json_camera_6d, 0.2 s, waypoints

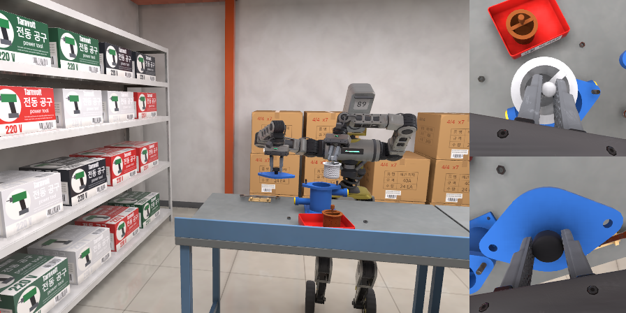R 202 64 1613, 0 99 17, -94 -6 33, 33. L 458 10 1552, -34 90 -27, -79 -11 61, 15. Base. Camera 1384, 1 -99 -17
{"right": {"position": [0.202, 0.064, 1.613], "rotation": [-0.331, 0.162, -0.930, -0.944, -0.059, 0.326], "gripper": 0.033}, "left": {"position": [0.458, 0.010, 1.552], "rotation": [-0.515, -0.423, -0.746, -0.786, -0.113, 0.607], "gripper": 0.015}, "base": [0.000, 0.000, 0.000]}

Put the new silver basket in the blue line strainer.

{"right": {"position": [0.203, 0.061, 1.613], "rotation": [-0.331, 0.161, -0.930, -0.944, -0.059, 0.326], "gripper": 0.000}, "left": {"position": [0.427, 0.013, 1.598], "rotation": [-0.550, -0.435, -0.713, -0.747, -0.125, 0.653], "gripper": 0.000}, "base": [0.000, 0.000, 0.000]}
